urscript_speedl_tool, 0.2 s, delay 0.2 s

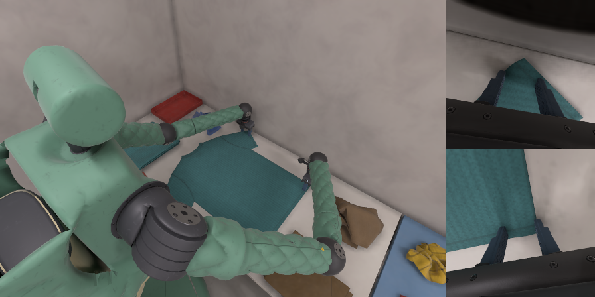R 457 1110 760, 0 100 0, 66 0 75, 45. L 151 1109 1188, 11 98 13, 75 0 -66, 50. Base. Camera 1124, 0 73 68, 100 0 0

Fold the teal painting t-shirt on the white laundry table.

speedl(in_tool([0.000, -0.014, 0.000, -0.03, -0.04, -0.05]), a=5) # right
rq_move(174) # right
speedl(in_tool([0.002, 0.002, 0.002, -0.01, 0.05, 0.00]), a=5) # left
rq_move(162) # left
set_base([0.000, 0.000, 0.00])
